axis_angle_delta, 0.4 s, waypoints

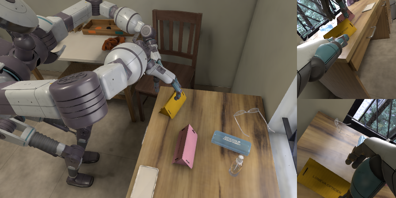R 740 33 869, 4 -1 -100, 91 -42 4, 90, tips 21 3 153, 30 113 155, 6 113 155. L 650 312 778, -4 -22 -98, -48 86 -17, 35, tips 73 -128 91, 37 -178 119, 7 -190 126. Base. Camera 766 -667 1548, -12 69 -71, 99 8 -10

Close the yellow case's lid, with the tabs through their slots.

right position: -7.9 -3.3 4.1; rotation: -0.18 -0.40 0.90 10.4; gripper: 9.1; thumb: 0.0 0.0 0.0; index: 0.0 0.0 0.0; middle: 0.0 0.0 0.0
left position: 0.0 0.0 0.0; rotation: 0.98 -0.18 0.02 0.1; gripper: 3.4; thumb: 0.0 0.0 0.0; index: 0.0 0.1 0.0; middle: 0.0 0.0 0.0
